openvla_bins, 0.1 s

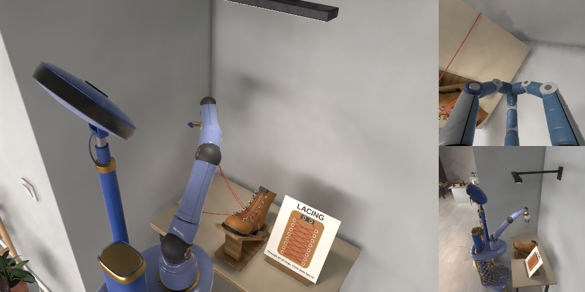R -41 -15 1747, 3 65 76, 62 -61 50, 0, tips 0 -7 134, 5 4 134, -6 4 134. Base. Camera 2174, 2 -82 -57

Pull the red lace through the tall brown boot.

135 133 143 133 129 127 0 128 128 128 128 128 128 128 128 128 128 128 128
